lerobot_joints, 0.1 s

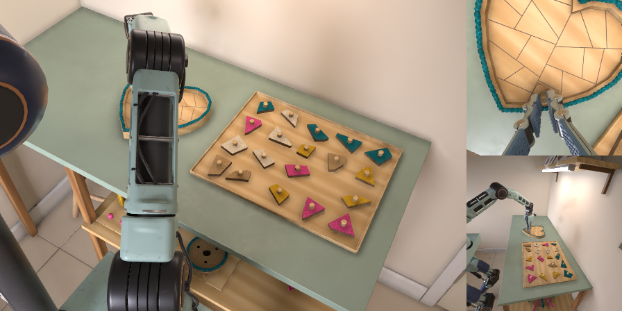R joints -29 52 15 70 -15 60 1, 520 377 63, 1 -1 -100, 71 -71 1, 12. Torso joints 323. Base. Camera -196 -251 974, 58 30 -75, 50 -87 4
{"j1.pos": -29.4, "j2.pos": 52.3, "j3.pos": 15.2, "j4.pos": 70.0, "j5.pos": -14.8, "j6.pos": 59.8, "j7.pos": 1.3, "grip.pos": 9, "t1.pos": 323.0, "forward.pos": 0.0, "left.pos": 0.0, "turn_left.pos": 0.0}

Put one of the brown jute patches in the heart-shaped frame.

{"j1.pos": -29.4, "j2.pos": 52.7, "j3.pos": 15.0, "j4.pos": 70.1, "j5.pos": -14.9, "j6.pos": 59.1, "j7.pos": 1.3, "grip.pos": 0, "t1.pos": 323.1, "forward.pos": 0.0, "left.pos": 0.0, "turn_left.pos": 0.0}
